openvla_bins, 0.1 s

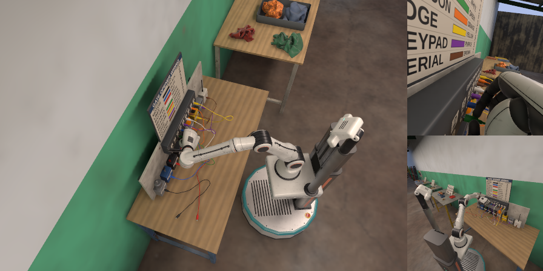R -136 10 1817, -29 4 96, 36 -92 15, 0, tips 25 52 155, 26 80 156, 9 64 89, -14 61 79, -31 59 72. Base. Camera 1819, -5 -50 -87

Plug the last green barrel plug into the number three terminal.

127 128 128 128 129 130 0 128 128 128 128 128 128 128 128 128 128 128 128 128 128 128 128 128 128
